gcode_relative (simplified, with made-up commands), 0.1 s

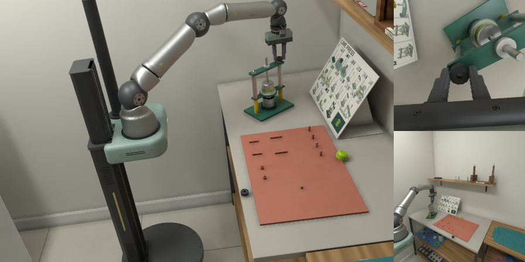R 678 259 241, 0 0 -100, -100 -9 0, 28. Base. Camera 310 -1575 1086, -2 84 -54, 99 -6 -13

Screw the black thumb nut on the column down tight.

G91 G1 X0.0 Y0.0 Z0.0 A0.0 B0.0 C-12.7 S19.4
